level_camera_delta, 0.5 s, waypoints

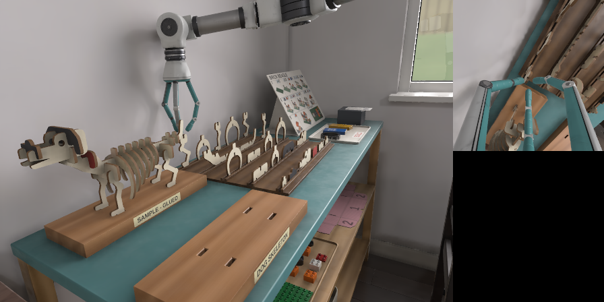R -148 201 919, 0 100 0, 85 0 -52, 23, tips 0 -18 200, 15 9 199, -16 9 200. Base. Camera 342, -1 29 96, 100 5 0

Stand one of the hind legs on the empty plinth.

R499534503500500500501i500500500m500500500 B500500500
